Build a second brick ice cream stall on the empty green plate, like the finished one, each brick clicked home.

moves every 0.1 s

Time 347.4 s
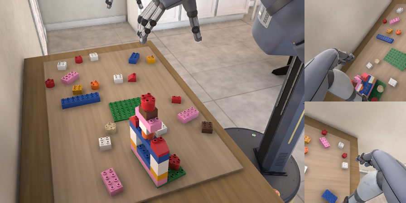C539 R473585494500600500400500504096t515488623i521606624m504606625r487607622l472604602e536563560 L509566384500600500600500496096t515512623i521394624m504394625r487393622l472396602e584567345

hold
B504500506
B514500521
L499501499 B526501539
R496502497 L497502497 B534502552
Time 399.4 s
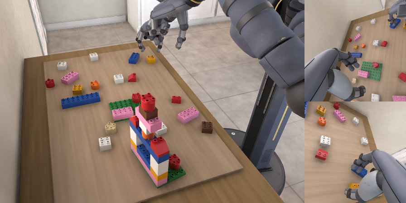C539 R497624485500600500402500518044t515517625i524576626m507576625r490540566l478539560e509589559 L509582411500600500586500449044t515482625i524424625m506424625r490460566l478460559e571574343

B500500514
B500500530
R501500498 L501500498 B500500545
B500500557
B500500565
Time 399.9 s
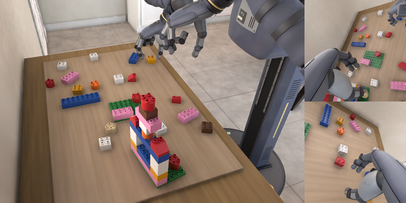C539 R497624471500600500400500505044t515517625i524576626m507576625r490540566l478539560e499589546 L519582399500600500592500460044t515482625i524424625m506424625r490460566l478460559e589574339

L501500500 B500500570
B500500572
B500500570
B500500563
B501500553
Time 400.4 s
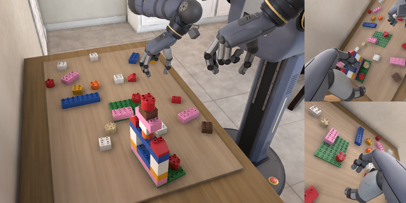C539 R503624442500600500402500480044t515517625i524576626m507576625r490540566l478539560e486589515 L543582378500600500599500485044t515482625i524424625m506424625r490460566l478460559e625574338

B501500541
B500500528
L499500501 B500500513
R500499502 L499499502
hold
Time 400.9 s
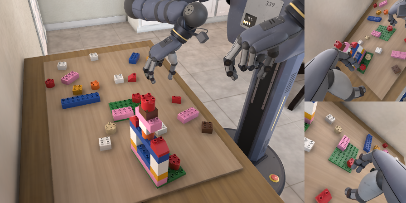C539 R507624433500600500404500471044t515517625i524576626m507576625r490540566l478539560e483589504 L551582372500600500600500494044t515482625i524424625m506424625r490460566l478460559e638574340

L498500500
hold
hold
R500500500
hold
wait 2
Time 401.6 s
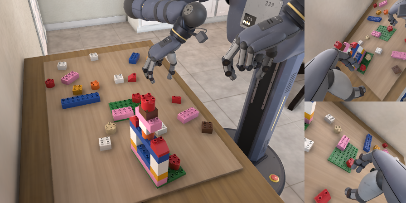C539 R506624433500600500404500471044t515517625i524576626m507576625r490540566l478539560e483589504 L551582372500600500600500494044t515482625i524424625m506424625r490460566l478460559e637574340

R494501494500503500500e499494496 L497506506500504500500
R487503486500507500500e498485489 L493514512500508500500
R479504477500511500500e497477483 L488522519500513500500
R472505471500514500500e499471476 L486528523500516500500
R469506468500516500500e501471473 L485531527500518500500
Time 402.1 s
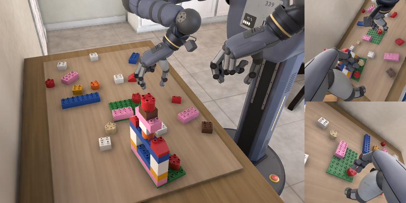C539 R498626424500600500401500486044t515517625i524576626m507576625r490540566l478539560e482580497 L546590380500600500597500477044t515482625i524424625m506424625r490460566l478460559e632578340

R468506467500517500500e504472470 L484532528500518500500
R467506467500518500500e508484467 L484532528500518500500
R467506467499518500500e511498466 L484532527501519500500
R468507467499517500500e513504466 L484532527501519500500
R468507467500516501500 L484532528500518501500
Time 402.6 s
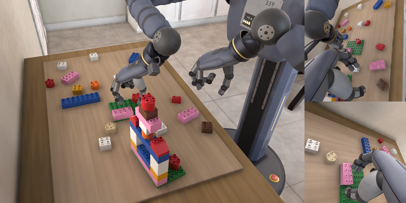C539 R483629407501600500401501515044t515517625i524576626m507576625r490540566l478539560e487573479 L538606393501600500585500448044t515482625i524424625m506424625r490460566l478460559e620588343

R469507468500516501500 L484534528500518501500
R472508471500515501500 L484536527500518500500
R481511480500511500500 L486540524500516500500
R489512489499506500500 L489541519500513501500
R496508496 L494535512500508501500
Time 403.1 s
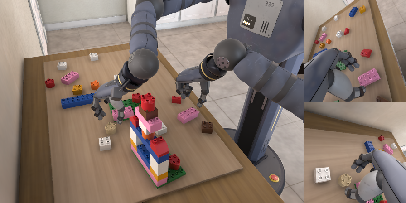C539 R469634393501600500408501540044t515517625i524576626m507576625r490540566l478539560e497577463 L529628407500600500563500422044t515482625i524424625m506424625r490460566l478460559e608600349

L497524506500503500500
R501500500500500501500 L500512502
hold
hold
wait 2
L500500500
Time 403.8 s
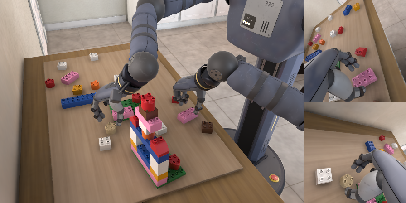C539 R468635392500600500409500541044t515517625i524576626m507576625r490540566l478539560e498578462 L529635409500600500561500420044t515482625i524424625m506424625r490460566l478460559e608603350

R500502500
R500506500
R500510500
R500512500
R500512500
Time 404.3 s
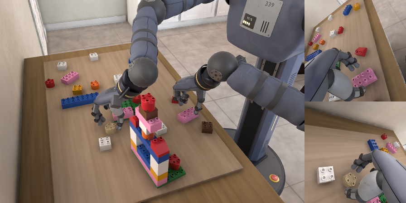C539 R468639392500600500409500541044t515517625i524576626m507576625r490540566l478539560e498580462 L529635409500600500561500421044t515482625i524424625m506424625r490460566l478460559e608603350

R500511501
R500508501
hold
hold
hold
Rt500506500i500494500m500495500
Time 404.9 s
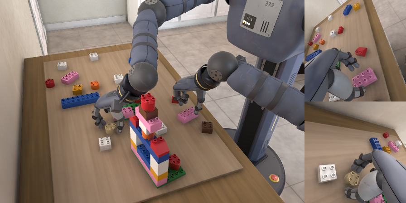C539 R468642392500600500409500541044t515517625i524576626m507576625r490540566l478539560e498582462 L529635409500600500561500421044t515482625i524424625m506424625r490460566l478460559e608603350

hold
Ri500494500m500495500
Rt500505500i500494500m500495500
Rt500505500i500494500m500495500
Rt500505500i500494500m500495500
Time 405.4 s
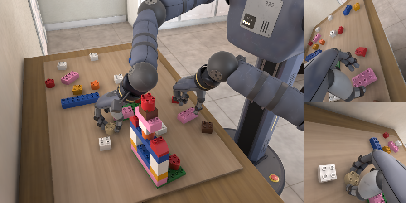C539 R468642392500600500409500541028t515525625i524567626m506568625r490540566l478539560e498582462 L529635409500600500561500421044t515482625i524424625m506424625r490460566l478460559e608603350

Rt500500499i500499500m500495500
Rt500508498i499495499m500497499
Rt502523493i498488496m499491496r500500498l501501498
Rt503535487i498483494m499486493r500500497
R499494501t503528491i498486495m499488495r500500497l501500497
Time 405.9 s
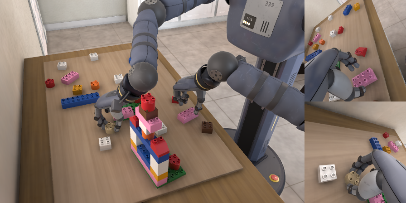C539 R468642393500600500409500541024t515527624i524565626m506565625r490540564l479540558e498582462 L529635409500600500561500421044t515482625i524424625m506424625r490460566l478460559e608603350

R498484502500502500500r500500497l500500497e498488500
R492477508500506500500r500500497
R484476517500511500500r500500497l500500498
R480482524500515500500r500500497l501501498
R481490526500518500500
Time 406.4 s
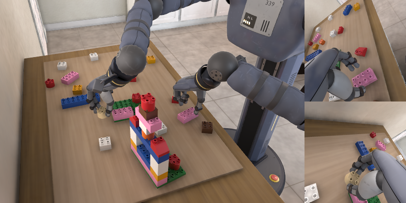C539 R461632400500600500417500557024t515527624i524565625m505565625r490540559l479540554e495576465 L529635409500600500561500421044t515482625i524424625m506424625r490460566l478460559e608603350

R487497526500519500500r500501497l500501498
R493499526500519500500
R500498525500519500500e493497510
R506499525500519500500i498486496r499501499l500501498e492491510
R512499524501519500500t503529490i498485495e493488510
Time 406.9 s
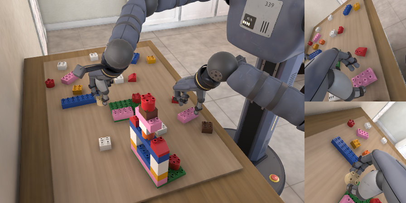C539 R460631414499600499443500582024t515527624i524566626m505565625r490541557l478541552e492575470 L529635409500600500561500421044t515482625i524424625m506424625r490460566l478460559e608604350

R518499523501519499500t504532487i498483494m500486494r499501499e494489512
R523503521500518499500t504535485i497481493m500485493r500502499e493491512
R524510518500516499500t505537484i497480492m500484492e495492510
R518515513501511499500e497494505
R510514505500505500500e500495500 Le500498499
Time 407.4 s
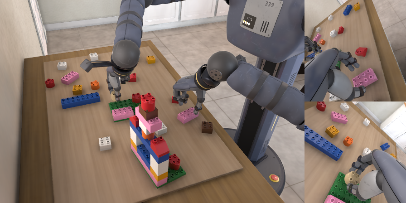C539 R470636423500600500467500594023t515527624i525565625m506565625r490543556l478542551e489570476 L529635409500600500561500421044t515482625i524424625m506424625r490460566l478460559e608603350

R504513502500502500500e501497497
R501507500e501494497
hold
hold
hold
R501502500500502500500
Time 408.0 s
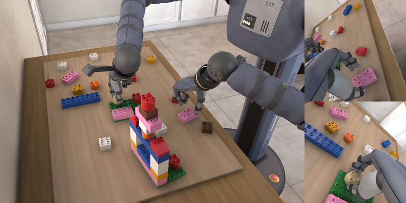C539 R471638423500600500468500595023t515527624i525565625m506565625r490543556l478542551e489569475 L529635409500600500561500421044t515482625i524424625m506424625r490460566l478460559e608603350

R502504500500503501500
R501504500
R500503500500501500500
R500503500
R501503500
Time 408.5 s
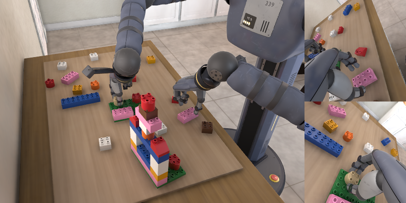C539 R471640423499600500471500596023t515527624i525565625m506565624r490543556l478542551e489570474 L529635409500600500561500421044t515482625i524424625m506424625r490460566l478460559e608603350

R500505500
R500508500
R500512500
R500515500 L499502500
R500513500 L499507500501501500500
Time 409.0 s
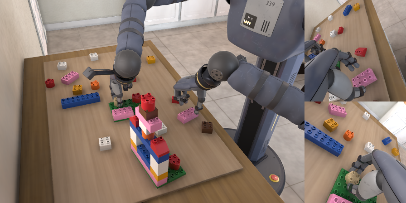C539 R471641423499600500471500596023t515528624i525565625m506566624r490543556l478542551e490571474 L529635409500600500561500421044t515482625i524424625m506424625r490460566l478460559e608603350

L498514499
R500510500 L498517498
R500507500501500499500 L498515499
R500506501 L498509500
hold
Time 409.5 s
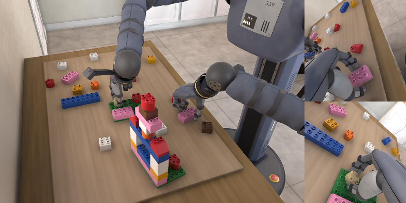C539 R471641423499600500471500596023t515528624i525565625m506566624r490543556l478542551e490571474 L529642409500600501560500420044t515482625i524424625m506424625r490460566l478460559e609606351

Ri496481493
hold
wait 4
L498500499
hold
L499501500
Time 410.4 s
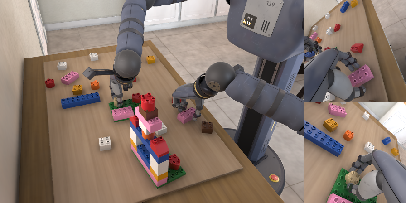C539 R471641423499600500471500596023t515528624i525565625m506566624r490543556l478542551e490571474 L529642409500600500560500420044t515482625i524424625m506424625r490460566l478460559e609606351

hold
R500505500t502519494i498490497m500491497 Lt500494500i500505500m500505500
R500501500t499500500i500499500m500499500
R500500500t500499500i500501500m500501500 Lt500494500m500505500
R500499500t500498500i500503500m500503500 Lt500495500i500505500m500505500
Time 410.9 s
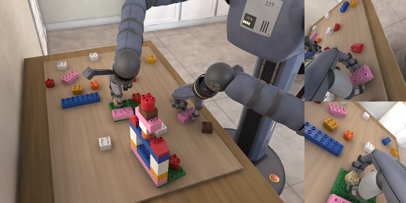C539 R471641423499600500471500596027t514525624i526567625m506567624r490543556l478542551e490571474 L528642409500600500560500420032t515476625i524429625m506429625r490460566l478460559e609606351

Rt500497500i500504500m500504500 Lt500496500m500505500
Rt500492500i500508500m500508500r500499502l500499501 Lt500495500i500505500m500505500
R500499500t500492500i499507500m500508500r500496504l501497503 Lt500492498i499502499m500503499
R500498500t501495500m500504501r500499505l501498505 Lt502478493i498509497m499509496r500500497l501500498
R500492501500499500500i499502500m500501501r500499503 L500500500t503465486i498515495m499515493
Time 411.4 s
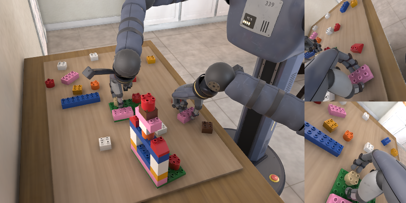C539 R471640423499600500471500596043t515517624i525576625m506576625r490541560l479539555e490571474 L528642409500600500560500420027t516473624i524431625m506432625r490460565l479460558e609606351

R500484502500498500500i499501500r500501504l500500502e498485504 Lt504464484i498518494m499517492r500500497l501500497e500500500
R499481505500495500500r500501503l500500503e497478508 L499495500i498519494m500518492r500500497
R499484510500491500500r500501503e496474511 L497487501500501500500r500500497l500500498
R499490514500486500500r500500502l500500503e495475515 L488483502500503500500r500500497l500500498
R498497518500483500500e494479520 L476484504500506500500r500500497l500500498
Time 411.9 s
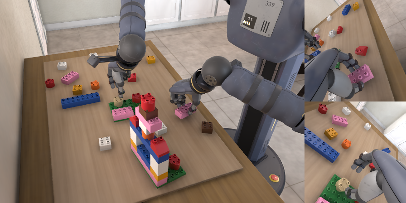C539 R471632428499600500455499589044t515517624i524576625m506576626r490542564l478539559e488560479 L525637409500600500557500418025t516472624i524432625m507432625r490460560l479460555e606604351

R497500519500482500500r500499501 L464488506500509500500
R498501519500482500500 L456495508500511500500r500499497l500499498
R499500518501481500500r500499501 L454500508500512500500
R499500518501481500500 L454501507500512501500
R500500518500482499500 L458501506500511501500r499499499l500499498
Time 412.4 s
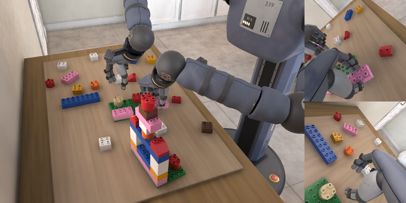C539 R470633437498600500429499571044t515517624i524576625m506576626r490540566l478539559e484554492 L504635412500600501541501409025t516472624i524432625m507432625r490459557l479459552e583601362

R501501518500482499500 L465502506499509501500
R501501518500482500500 L476504504499506500500
R501500517500482500500 L488507502m498519492r500498499
R502500517501482500500 L496508499
R502500517501481500500 L499505499500500501500
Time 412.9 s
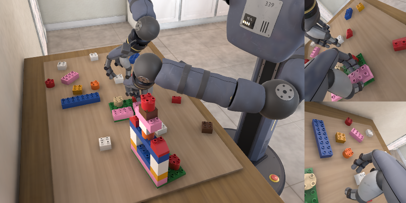C539 R470633447499600500408499540044t515517624i524576625m506576626r490540566l478539559e482552508 L492638414500600500532500405025t516472624i524432625m506432625r490457556l478458551e572599371

R502501517500481500500
R502501517500482500500
R503500517500482500500
R504500517500482500500e503510539
R504500516500482500500
